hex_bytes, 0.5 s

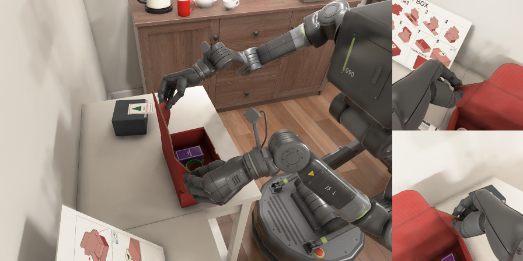R -91 491 642, -33 57 -75, -92 -1 40, 0, tips 16 40 123, 22 52 123, 3 51 125, -12 50 121, -28 52 109. L -14 491 373, -68 57 46, 56 1 83, 0, tips 15 -38 123, 21 -49 125, 9 -50 125, -12 -52 121, -27 -49 109. Base. Camera 1444, 0 68 73, 100 0 0

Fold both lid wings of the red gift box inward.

86B6A788F4D3800A2DFFF8008008007FE7EE8028008008007FF7FB7FA80080080087695D895B317FC5C1FFF80780F80E8008008007F87E080F800800800800800800800800800
